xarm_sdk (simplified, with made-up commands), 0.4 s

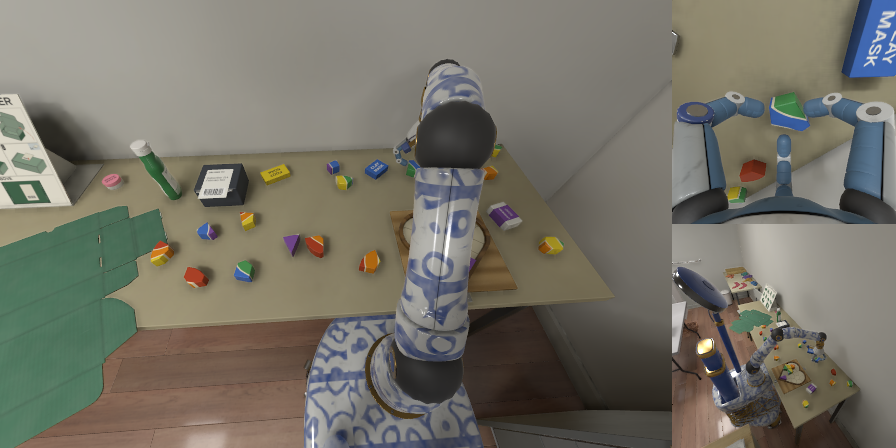R 580 -130 30, 0 0 -100, 98 19 0, 48, tips 0 -32 132, 27 16 133, -28 16 132. Base. Camera 13 146 535, 59 -4 -81, -6 -100 0
arm.set_servo_cartesian([579.8, -129.6, 30.2, -179.8, 0.2, 100.9])
arm.set_gripper_position(286)
arm.move_thumb(0.0, -31.8, 132.3)
arm.move_index(27.5, 15.8, 132.9)
arm.move_middle(-27.9, 16.1, 132.4)
base.move(0.0, 0.0, 0.0)

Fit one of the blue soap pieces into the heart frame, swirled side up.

arm.set_servo_cartesian([579.9, -129.7, 22.0, -179.8, 0.3, 100.9])
arm.set_gripper_position(215)
arm.move_thumb(0.0, -27.8, 132.3)
arm.move_index(20.9, 11.9, 132.9)
arm.move_middle(-21.8, 12.1, 132.4)
base.move(0.0, 0.1, 0.0)
